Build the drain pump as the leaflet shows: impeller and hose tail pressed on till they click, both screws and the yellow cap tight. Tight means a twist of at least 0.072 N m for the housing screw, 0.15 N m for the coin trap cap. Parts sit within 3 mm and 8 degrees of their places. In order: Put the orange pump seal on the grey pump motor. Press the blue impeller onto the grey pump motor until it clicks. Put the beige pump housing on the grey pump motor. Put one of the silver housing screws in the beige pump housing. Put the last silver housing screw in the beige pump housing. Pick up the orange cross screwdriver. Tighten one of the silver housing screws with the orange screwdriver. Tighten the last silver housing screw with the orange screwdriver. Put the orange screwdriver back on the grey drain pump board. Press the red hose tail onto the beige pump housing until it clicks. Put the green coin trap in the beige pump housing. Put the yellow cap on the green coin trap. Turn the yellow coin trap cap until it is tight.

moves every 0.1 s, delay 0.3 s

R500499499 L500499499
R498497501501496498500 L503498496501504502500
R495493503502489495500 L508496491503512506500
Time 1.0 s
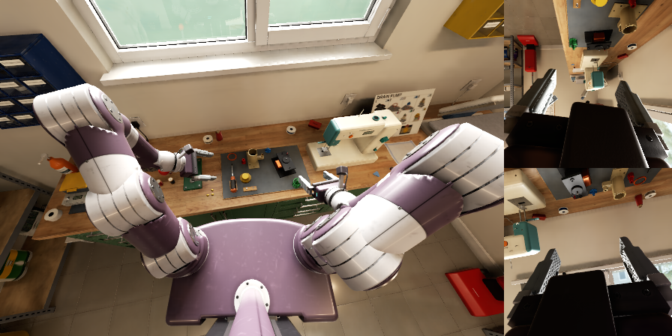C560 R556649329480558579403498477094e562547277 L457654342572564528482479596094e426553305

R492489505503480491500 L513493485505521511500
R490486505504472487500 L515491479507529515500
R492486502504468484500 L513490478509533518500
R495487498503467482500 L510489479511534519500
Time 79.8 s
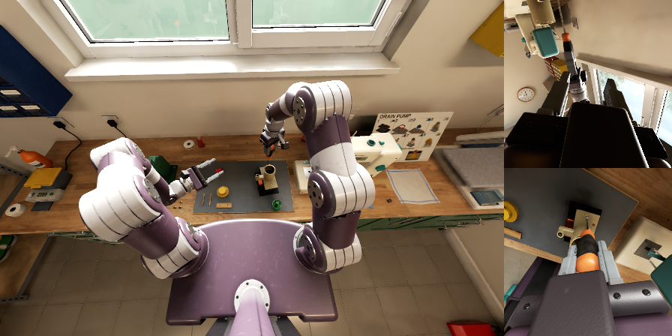C560 R519663368499600500564500577030e532558318 L462659346578507562444466575054e419586305

R500500501500439499500
R499500501500439499500
R499499500501438499500
R499499500501438499500
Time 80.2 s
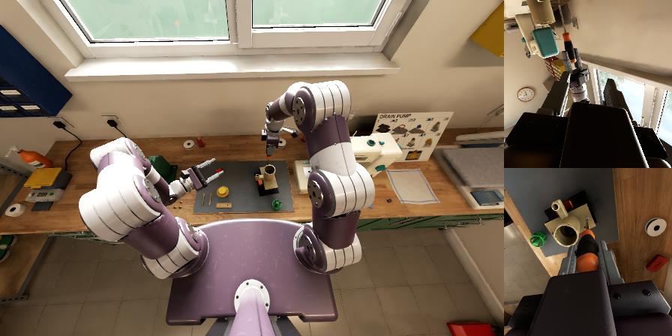C560 R519663369500600500481500598030e531559319 L462659346578507562444466575054e419586305

R499499499501443499500
R499499499500464500500
R500499499500486500500
hold
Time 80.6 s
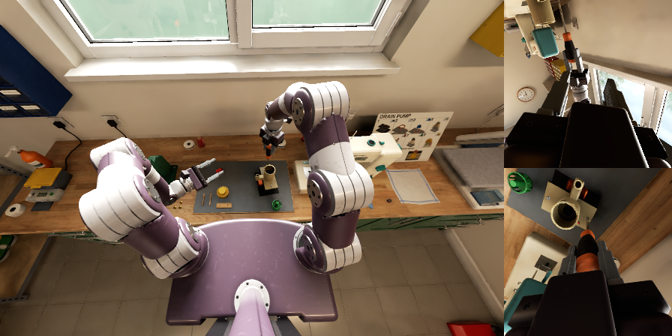C560 R518663369500600500412501547030e531559319 L462659346578507562444466575054e419586305

R501499499
hold
R501499500
R500500501
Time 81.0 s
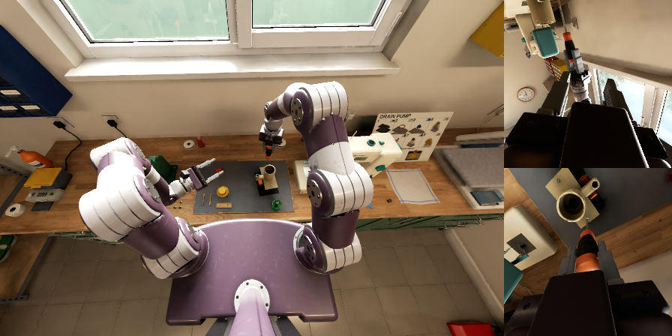C560 R518663369500600500404500526030e531559319 L462659346578507562444466575054e419586305

R500503500
R500505500
R501503499
R501501499
hold
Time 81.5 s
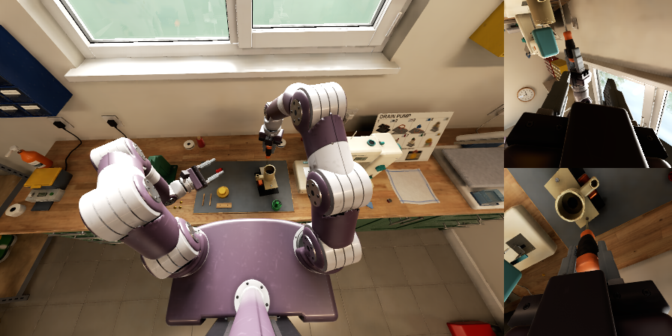C560 R518664370500600500404500526030e531560320 L462659346578507562444466575054e419586305

hold
R502501499500514501500
R502501498500531501500
R502501498500546501500
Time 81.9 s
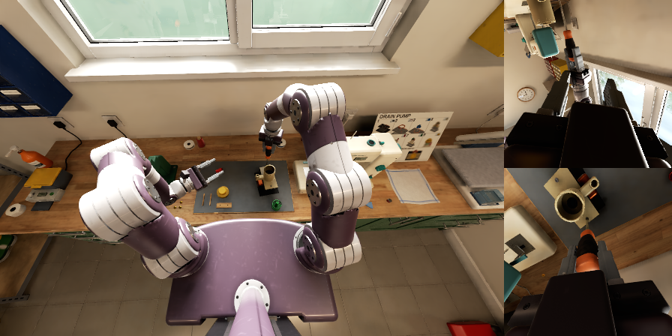C560 R518664370500600500404500526030e531560320 L462659346578507562444466575054e419586305

R502501497500556501500
R503501497500560501500
R502501497500562501500
R502501497499562501500
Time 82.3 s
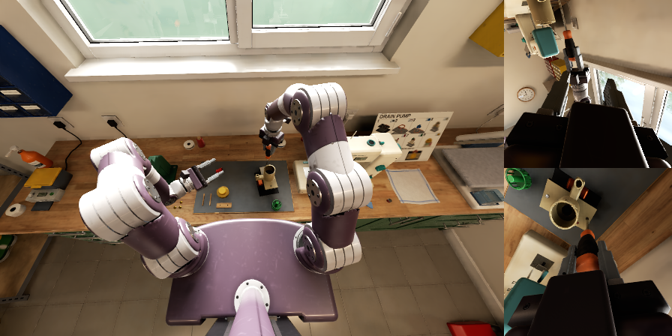C560 R518664370500600500435500576030e531560320 L462659346578507562444466575054e419586305

R502501497499562501500
R501501496499562501500
R500501496500562501500
R500501496499562501500
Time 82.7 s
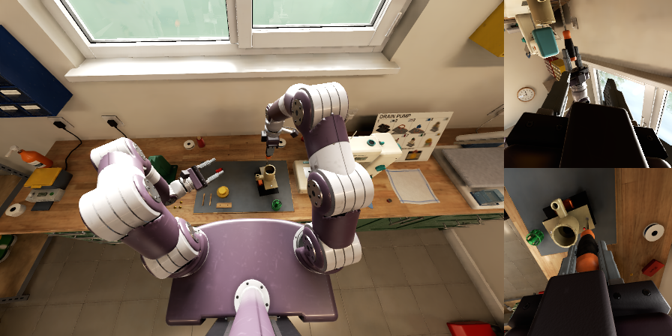C560 R519664369500600500519500598030e531559319 L462659346578507562444466575054e419586305

R500501496499562501500
R500501497499561501500
R499501497499562501500
R499501497499562501500
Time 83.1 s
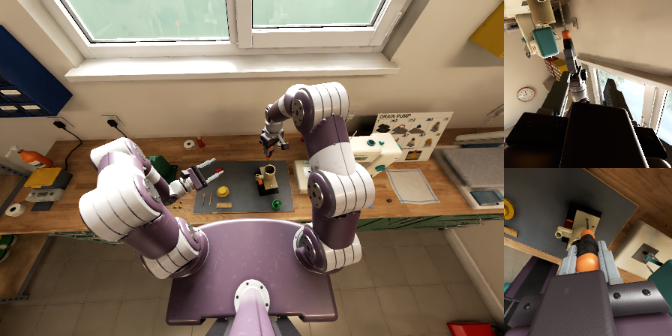C560 R519665368500600501588500548030e531559319 L462659346578507562444466575054e419586305

R499501497499561501500
R500501498499562502500
R500501498499562502500
R500502499499562502500
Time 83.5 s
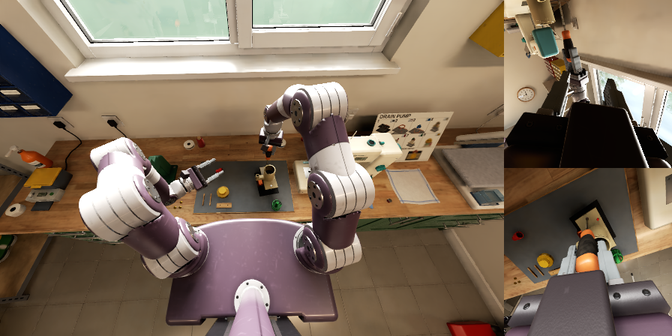C560 R518665368501600501592500462030e530559318 L462659346578507562444466575054e419586305

R499502499499561501500
R500502500499562501500
R500502500499558502500
R501502499499537502500
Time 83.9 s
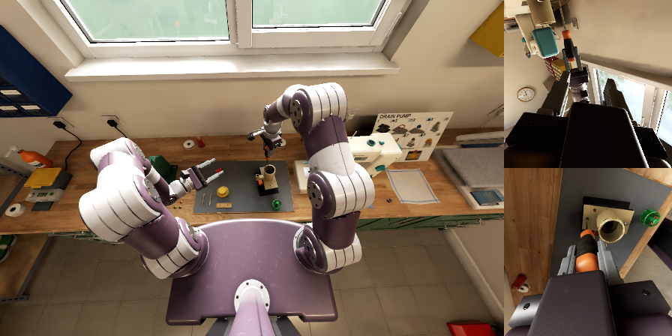C560 R517665368501600501528501404030e530559319 L462659346578507562444466575054e419586305

hold
hold
hold
R500497498499498500500
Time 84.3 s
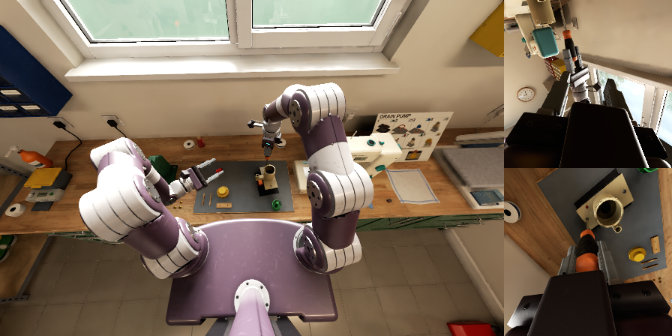C560 R517665369500600501474501403030e530560319 L462659346578507562444466575054e419586305

R501493497499493500500
R501493497499484500500
R501496497500474500500
R501498497500459500500
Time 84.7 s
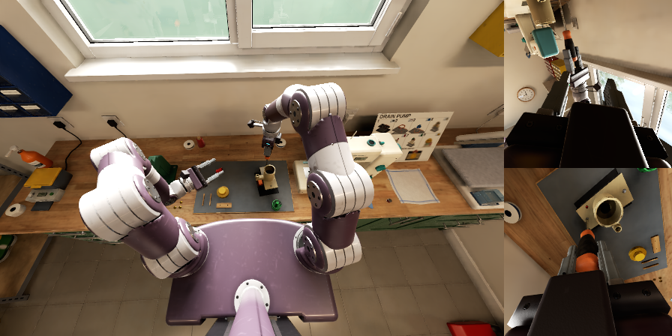C560 R517664368501600500478500402030e530559318 L462659346578507562444466575054e419586305

R502499497500446499500
R502499498501441499500
R502499498501439499500
R503499498500439499500
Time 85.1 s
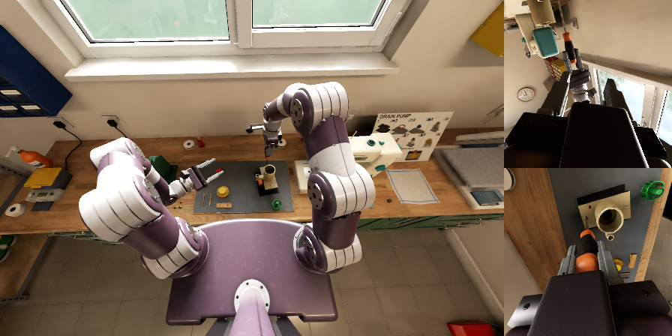C560 R517663368500600500533500406030e530559318 L462659346578507562444466575054e419586305

R503499498500438499500
R503499499500439499500
R503499500501439499500
R503499500501438499500
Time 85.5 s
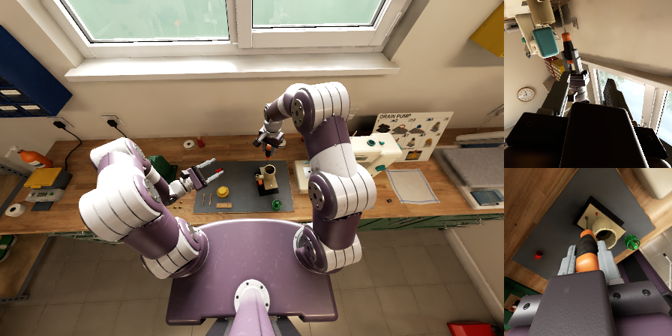C560 R518663367500600500594500467030e531558317 L462659346578507562444466575054e419586305

R503499500500439499500
R502499501500439499500
R502499502501438499500
R502500501501438499500
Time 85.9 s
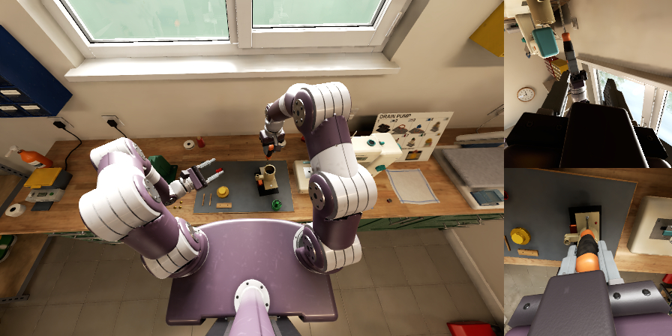C560 R519663368500600500586500551030e531558317 L462659346578507562444466575054e419586305

R501500501501439499500
R500499501501439499500
R500499501501438499500
R500499501501438499500
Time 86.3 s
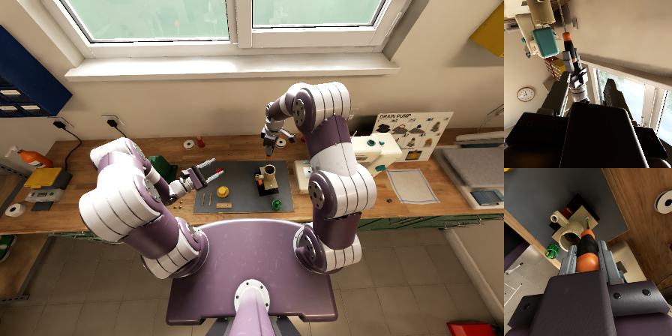C560 R519663369500600500514500599030e532559318 L462659346578507562444466575054e419586305

R499499501501439499500
R498499501501440499500
R498499500501443499500
R499502499500463500500
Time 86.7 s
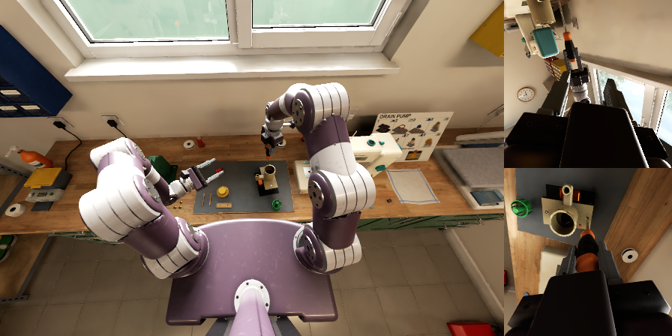C560 R519663370500600500431500573030e531560319 L462659346578507562444466575054e419586305

R501505499500488500500
R502505499500513500500
R502502499500530501500
R503501498500545501500
